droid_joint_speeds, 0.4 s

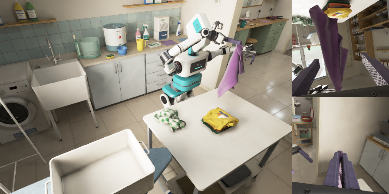R joints 144 40 -87 101 -67 45 27, 430 26 563, 58 78 -26, 80 -60 0, 7. L joints 116 99 -95 107 -19 67 -61, 394 291 337, 36 -92 -17, 93 36 0, 103. Torso joints 261. Base. Camera 1058 -1193 952, -68 45 -57, 57 82 -3

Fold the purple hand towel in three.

[0.00, 0.00, 0.00, 0.00, 0.00, 0.00, 0.00, 0.94, 0.00, 0.00, 0.00, 0.00, 0.00, 0.00, 0.00, 0.20, 0.000, 0.000, 0.000, 0.000]
